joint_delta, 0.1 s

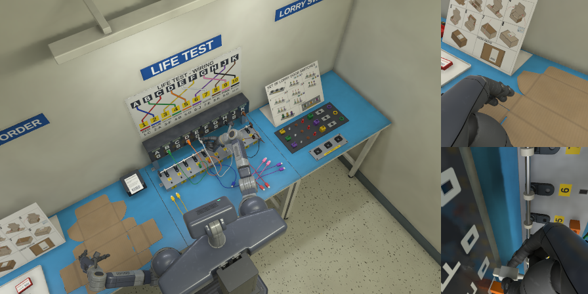R joints 29 55 -12 42 61 -78 107, 710 -285 171, 65 76 0, 0 0 -100, 4, tips 15 33 124, 16 60 125, 6 45 63, -10 43 56, -22 41 51. L joints 49 24 19 103 35 -94 8, 408 500 180, 49 -41 -77, -65 -76 0, 96, tips 15 12 123, 21 -106 124, 4 -106 125, -13 -107 122, -28 -104 102. Torso joints 599. Base. Camera -353 154 1855, 48 -25 -84, -53 -85 -5

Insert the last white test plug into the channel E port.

R498502500496498504500496t501506499i500493498m500500500r500500500l500500500 B500500500
